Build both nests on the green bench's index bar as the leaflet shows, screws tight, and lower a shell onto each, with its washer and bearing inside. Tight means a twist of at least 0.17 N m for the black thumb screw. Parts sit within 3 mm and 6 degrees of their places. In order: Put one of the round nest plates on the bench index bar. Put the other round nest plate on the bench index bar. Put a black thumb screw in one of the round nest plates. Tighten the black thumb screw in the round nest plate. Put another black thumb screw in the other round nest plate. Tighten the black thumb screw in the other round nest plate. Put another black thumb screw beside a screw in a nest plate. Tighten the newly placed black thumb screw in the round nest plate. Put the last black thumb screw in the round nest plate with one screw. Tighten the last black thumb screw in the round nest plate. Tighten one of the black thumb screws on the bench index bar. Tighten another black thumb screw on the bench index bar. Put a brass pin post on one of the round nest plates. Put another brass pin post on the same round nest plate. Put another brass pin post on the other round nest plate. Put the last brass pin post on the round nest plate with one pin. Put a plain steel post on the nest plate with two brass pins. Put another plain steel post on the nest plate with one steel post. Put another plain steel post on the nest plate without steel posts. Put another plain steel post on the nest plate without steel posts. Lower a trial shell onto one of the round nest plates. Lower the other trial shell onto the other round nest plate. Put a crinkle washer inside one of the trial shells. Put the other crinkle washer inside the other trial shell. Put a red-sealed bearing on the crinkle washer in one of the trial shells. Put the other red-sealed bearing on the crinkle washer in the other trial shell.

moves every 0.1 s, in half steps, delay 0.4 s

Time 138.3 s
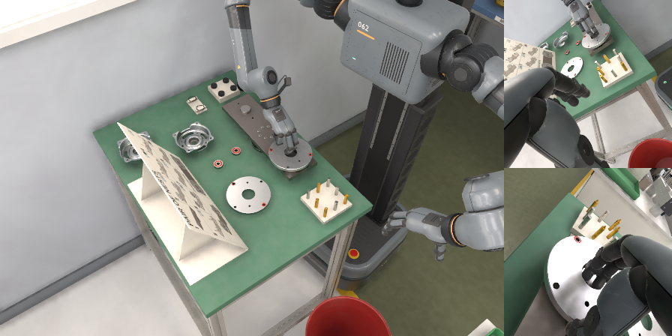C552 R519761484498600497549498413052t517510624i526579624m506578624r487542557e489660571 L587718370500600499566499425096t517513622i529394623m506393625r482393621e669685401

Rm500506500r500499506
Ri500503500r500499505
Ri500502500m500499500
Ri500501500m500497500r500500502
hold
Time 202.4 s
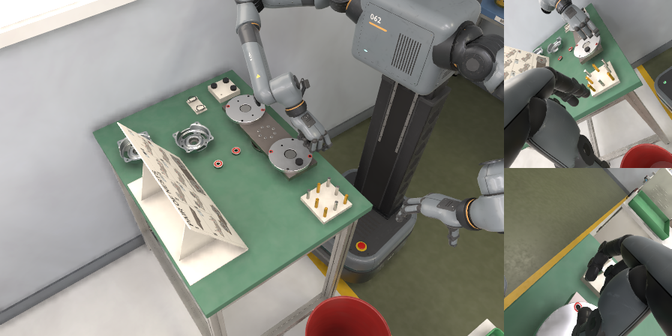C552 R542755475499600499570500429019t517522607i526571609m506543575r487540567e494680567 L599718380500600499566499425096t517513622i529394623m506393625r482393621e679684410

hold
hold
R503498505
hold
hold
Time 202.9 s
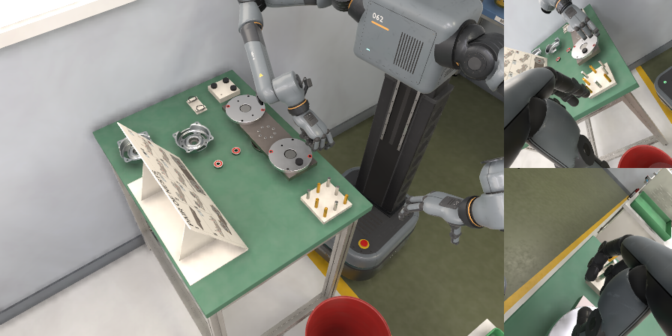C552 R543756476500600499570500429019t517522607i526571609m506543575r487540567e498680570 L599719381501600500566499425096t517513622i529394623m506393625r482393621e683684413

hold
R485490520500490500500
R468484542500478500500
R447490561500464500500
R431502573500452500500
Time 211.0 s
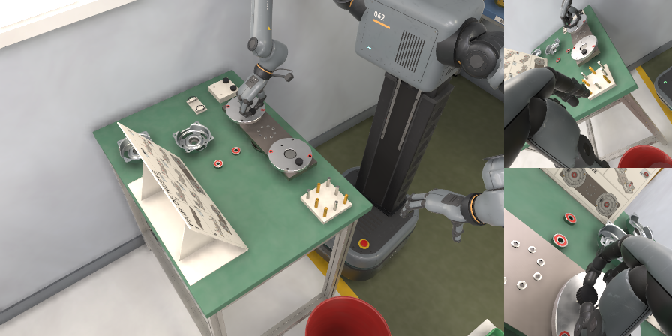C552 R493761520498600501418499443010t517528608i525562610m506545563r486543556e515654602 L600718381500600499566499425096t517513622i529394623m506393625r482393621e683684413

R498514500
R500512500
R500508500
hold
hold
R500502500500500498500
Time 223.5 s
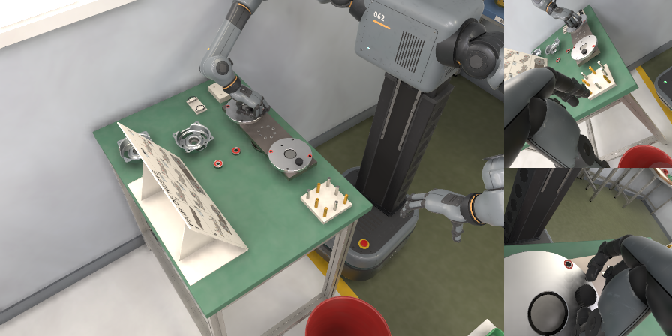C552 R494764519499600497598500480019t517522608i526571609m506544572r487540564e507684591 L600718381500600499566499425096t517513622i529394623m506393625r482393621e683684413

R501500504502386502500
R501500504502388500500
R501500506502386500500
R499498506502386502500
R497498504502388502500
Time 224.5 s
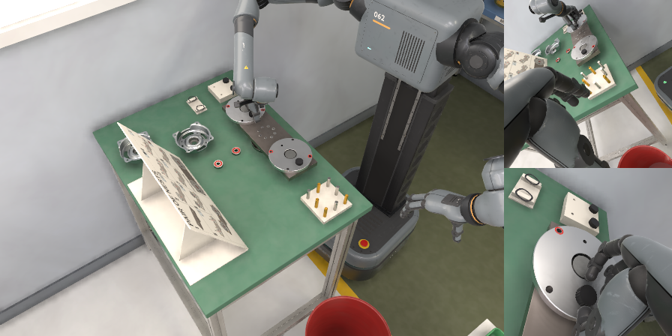C552 R494764520500600499467501594019t517522608i526571609m506544575r487540566e499679575 L600718381500600499566499425096t517513622i529394623m506393625r482393621e683684413

R498500500500390502500
R498500500500392500500
R498498500498402500500
R498498500498420500500
R498500500498454500500
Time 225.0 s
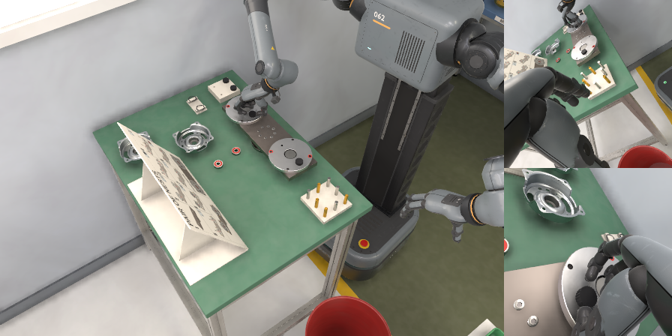C552 R493763521500600500402500518019t517522608i526571609m506544575r487540566e504666589 L600718381500600499566499425096t517513622i529394623m506393625r482393621e683684413

hold
hold
hold
R498502502500500500500t500502500i500497500
R498504502t500505500i499495500
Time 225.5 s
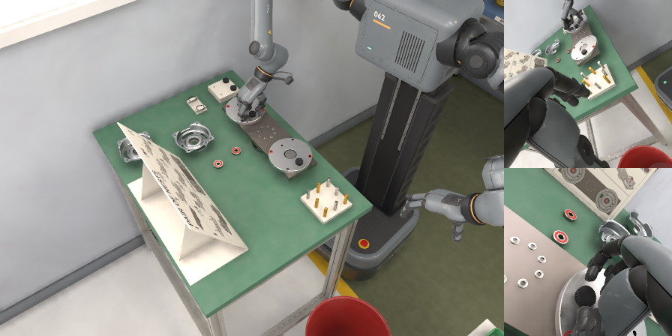C552 R493763520498600500418499443019t517522608i526571609m506544575r487540566e514655600 L600718382500600499566499425096t517513622i529394623m506393625r482393621e683684413

R500504500
Ri499495500
Rt500497500i499495500
R500500500500506500500i499495500
R500500500500532498500t500498500i500499500
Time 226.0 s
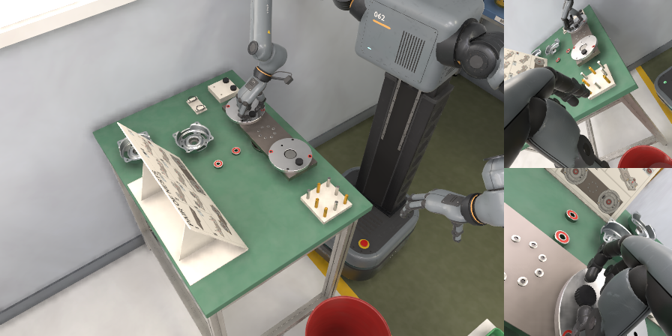C552 R493764520498600500418499443016t517524608i526568609m506544575r487540566e514655600 L600718381500600499566499425096t517513622i529394623m506393625r482393621e683684413

R502502502500564498500t501503499i500498499
R504502503500590500500t501506498i500496497m500500497r500500497e458540454
R504500503500604500500t501508498i500494497
R504498503502612500500m500500497r500500497
R504500501502612500500t501507498i500492497m500500497r500500497
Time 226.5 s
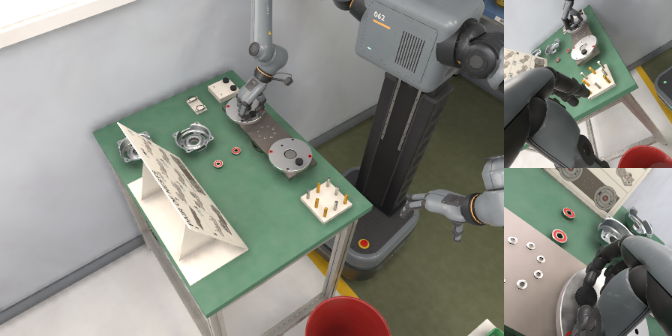C552 R493764520499600500413499451013t517523608i525562609m506544575r487540566e513656599 L600718381500600499566499425096t517513622i529394623m506393625r482393621e683684413

R504500501502612500500m500500497r500500497
R504500499502612500500m500500497r500500497
R504500499502612498500m500500497r500500497
R504500499500612498500
R503500496500610500500m500500497r500501498
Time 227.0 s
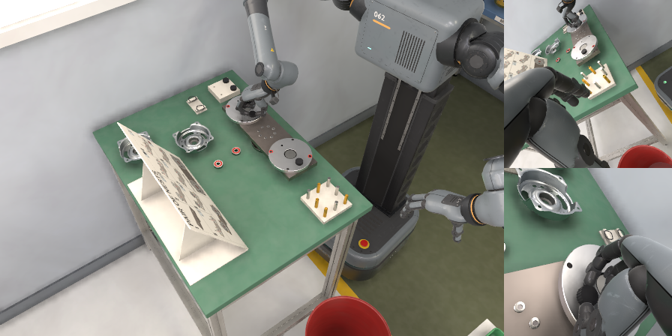C552 R494764521500600499410500543010t517527608i525562609m506544571r487540563e502670584 L600718381500600499566499425096t517513622i529394623m506393625r482393621e683684413

R503500496500610500500e501526490
R503500496500610500500m500500497r500501498
R503500496500610500500
R501500496498610500500
R499500496498610500500m500501499r500501499
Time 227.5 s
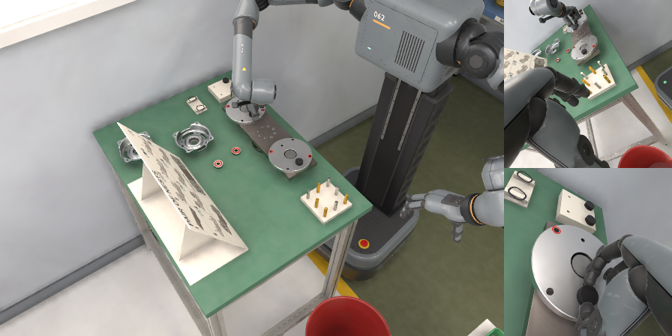C552 R495764520500600500492500600009t516527608i525562609m506544567r487541559e499683574 L600718381500600499566499425096t517513622i529394623m506393625r482393621e683684413

R499500496500610500500
R499500496500612500500
R496500497498612500500
R496498497498612500500
R496498497500610500500
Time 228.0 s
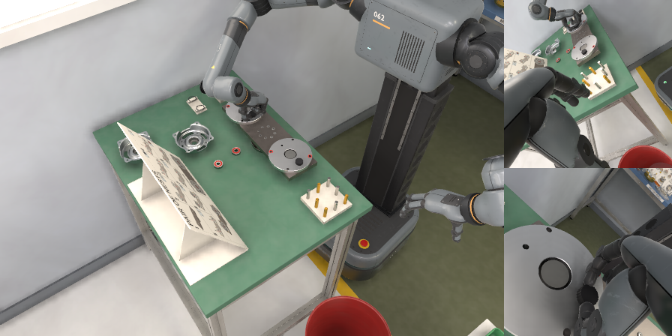C552 R495764520500600499582500557010t517527608i525562609m506544564r487542557e502688578 L600718381500600499566499425096t517513622i529394623m506393625r482393621e683684413

R496500499500610500500
R496500499500610502500
R496500499500606502500
R496498501498596500500
R496498501498580500500
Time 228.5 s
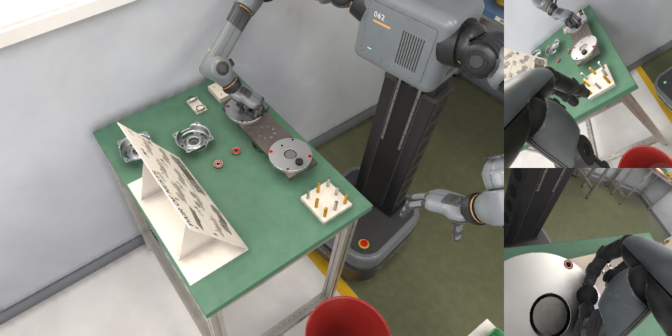C552 R494764519500600500590500456010t517527608i525562609m506545563r486542556e509683595 L600718382500600499566499425096t517513622i529394623m506393625r482393621e682684413

R496500499500546502500
hold
hold
hold
R498498500t501503499i500496498
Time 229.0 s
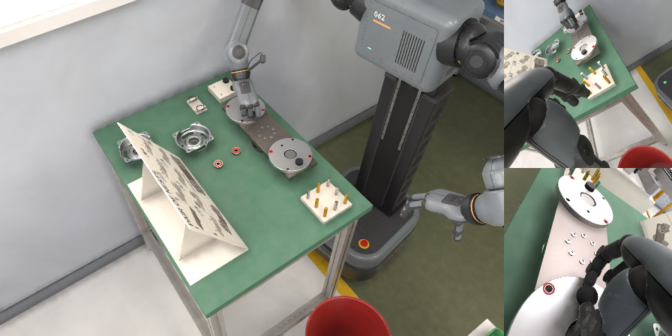C552 R493764520499600500519500402010t517527608i525562609m506545563r486542556e518667607 L600718381500600499566499425096t517513622i529394623m506393625r482393621e683684413

Rt499500500i500499500
Rt500499500i500501500
R498498498500494500500t500498500i500502500
R500498498500466500500t500497500i500502499
R502496498500434500500t500497500i500503499
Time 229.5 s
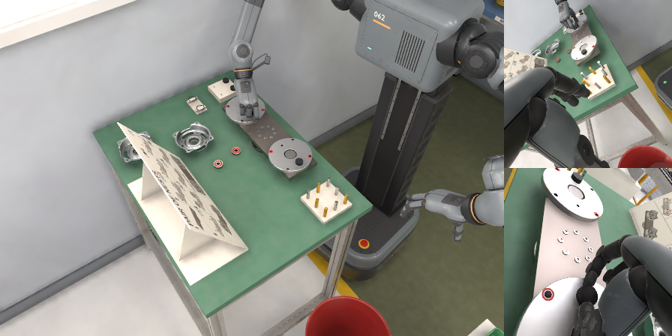C552 R493764520499600500512500401010t517527608i525563609m506545563r486542556e518666607 L600718381500600499566499425096t517513622i529394623m506393625r482393621e683684413

R502498498500408500500t500494500i501506499m500499504r500499504
R502500498502394500500t500497499m500498507r500498506
R502500498502388500500t500499499m500499508r500497507
R504500501502386500500m500500507r500499506
R506500501502384500500t500501500m500500505r500500505
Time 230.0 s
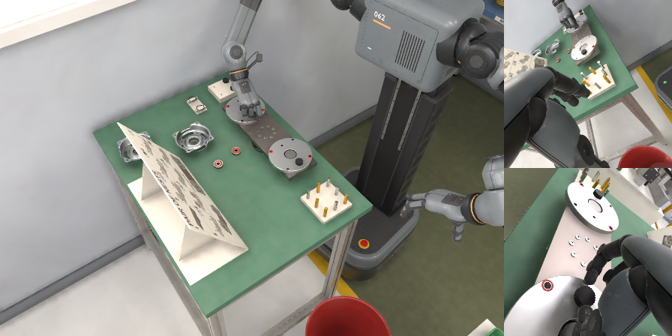C552 R493763519498600499543500410016t517523608i526566609m506545563r486542556e517670606 L600718381500600499566499425096t517513622i529394623m506393625r482393621e683684413

R506500501502386500500m500500503
R504500503502386500500
R504500503504386501500
R504500503504384501500
R501500504502384500500
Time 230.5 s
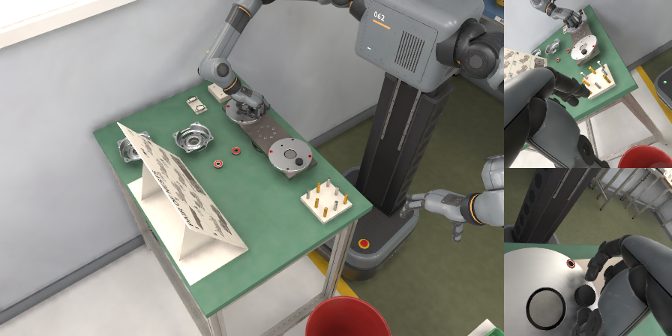C552 R494764519499600498600501490019t517521608i526571609m506543574r487540566e507685591 L600718381500600499566499425096t517513622i529394623m506393625r482393621e683684413

R501498504502386500500
R501498504502388502500
R499500506502386502500
R497500506502386502500
R497498504502386502500
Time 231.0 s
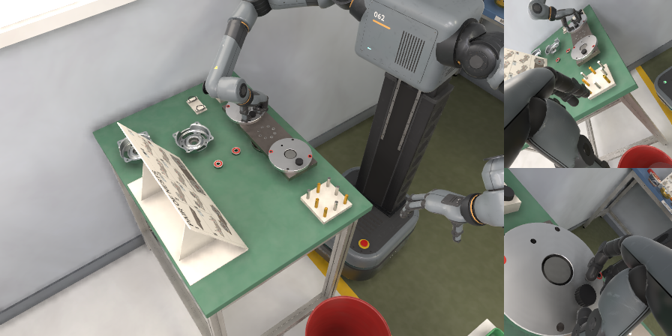C552 R495764520501600498558501582019t517521608i526571609m506544574r487540567e501687576 L600718381500600499566499425096t517513622i529394623m506393625r482393621e683684413

R497498504502388502500
R497500504502388500500
R496500501500390500500
R496500501500390500500
R496498501500390502500
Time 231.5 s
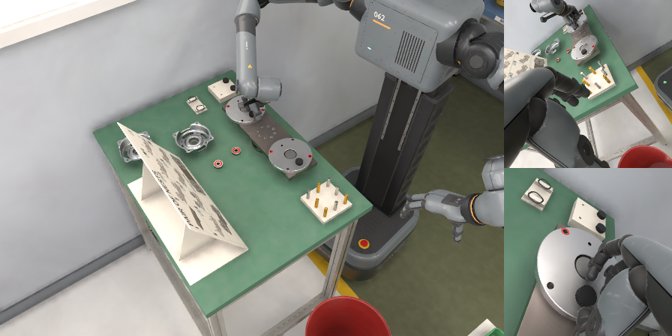C552 R494764520500600499457501590019t517521608i526571609m506544574r487540567e499680575 L600718381500600499566499425096t517513622i529394623m506393625r482393621e683684413

R496498499500388502500
R498498500498390500500
R498500500498404500500
R498500500498422500500
R496498499498454500500
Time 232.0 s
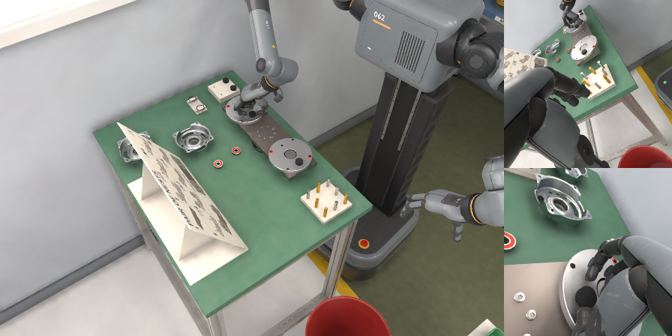C552 R493763520499600501400499508019t517521608i526571609m506544574r487540567e504667589 L600718381500600499566499425096t517513622i529394623m506393625r482393621e683684413

R496500499498484500500
hold
hold
R500502502t501503500i500498501
R500504502t500505500i499496501
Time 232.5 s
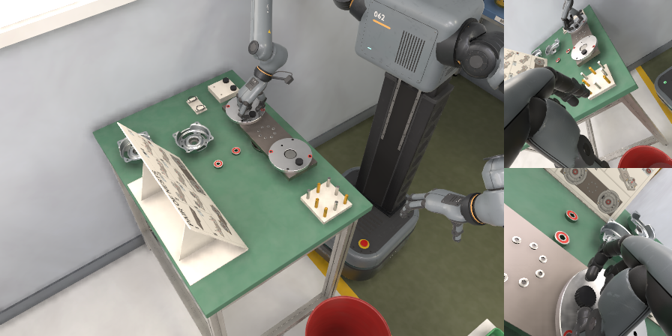C552 R493763520499600500418499443019t517521608i526571609m506544574r487540567e514655600 L600718382500600499566499425096t517513622i529394623m506393625r482393621e683684413

R500504500i499495500
R500502500t500503500i500495500
Rt500497500i499495500
R500500500500506500500i499495500
R500500500500534500500i499495500
R502500502500564498500t501503499i500497498
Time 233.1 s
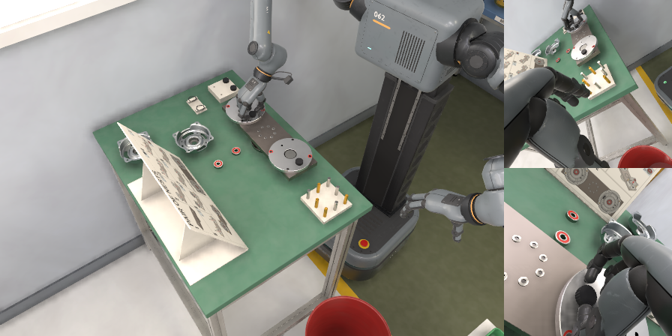C552 R493764520499600500418499442014t517525608i526567609m506544574r487540567e514656600 L600718381500600499566499425096t517513622i529394623m506393625r482393621e683684413

R504502503500588498500t501510497i499493495m500500498r500500498e460540454
R506502503502604500500t502515495i499488492m500500497r500500497
R504500503502612500500t502515495i499486492
R504500501502612500500t502515495i499484492m500500497r500500497
R504500499502612500500i499484491m500500497r500500497
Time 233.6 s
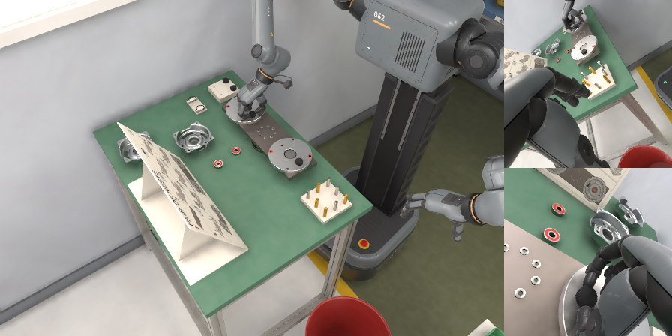C552 R493764520499600499407499464013t517523608i525561609m506544574r487540567e511659598 L600718381500600499566499425096t517513622i529394623m506393625r482393621e683684413

R504500499500612500500m500500497
R504500499500610498500m500500497r500500497
R505500497500610498500
R505500497500610500500m500500497r500501497
R503500496500612500500e498514484
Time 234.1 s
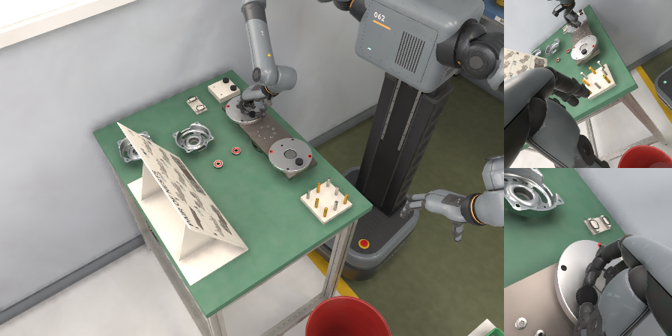C552 R494764521499600500421500561009t516527608i525562609m506544570r487540562e500674581 L600718381500600499566499425096t517513622i529394623m506393625r482393621e683684413

R503500496498610500500i499483490m500500497r500501498
R501500494498610500500
R501500494498612500500
R499500496498610500500m500501499r500501499
R499500496500610500500
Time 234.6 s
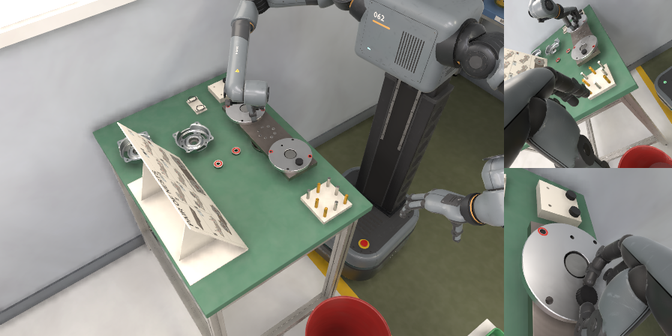C552 R495764520500600500513500599009t516527608i525562610m506544566r487541558e499683573 L600718381500600499566499425096t517513622i529394623m506393625r482393621e683684413

R497500495500610500500
R496500497500610500500
R496500497498612502500
R496500497500612502500
R494500499500610500500
